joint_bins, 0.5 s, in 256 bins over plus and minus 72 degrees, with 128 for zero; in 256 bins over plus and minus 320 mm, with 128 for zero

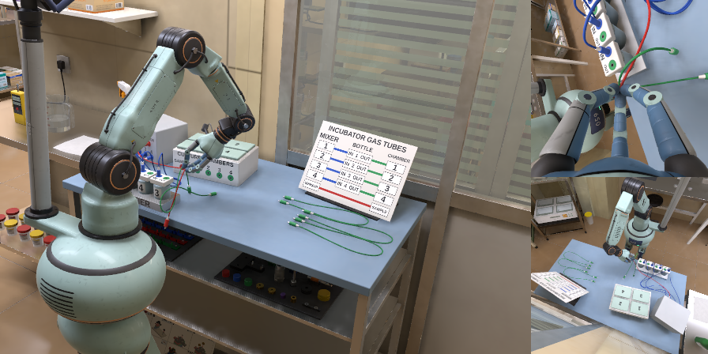R joints 13 31 107 34 73 28, 385 45 152, -33 60 -73, 34 -64 -69, 1, tips 0 -8 149, 7 6 148, -6 5 147. Torso joints 313. Base. Camera -963 -968 897, 80 43 -42, 49 -87 5

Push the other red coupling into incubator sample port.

127 127 127 126 128 129 0 128 128 128 128 128 128 128 128 128 128 128 128 128
